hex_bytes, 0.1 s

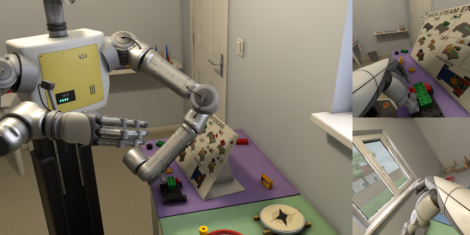R -116 324 720, 85 25 47, 52 -17 -84, 104, tips 9 -10 133, 25 112 135, 7 113 135, -11 113 131. L -78 810 1244, 48 86 14, 18 5 -98, 17, tips 16 -27 122, 17 -74 124, 7 -47 79, -11 -44 70. Base. Camera 879, -1 40 92, 100 4 0

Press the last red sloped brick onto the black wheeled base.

800800800800800800000800800800800800800800800800800800800800800800800800800DAF7FB7EE800802817800800800800800800800800800800
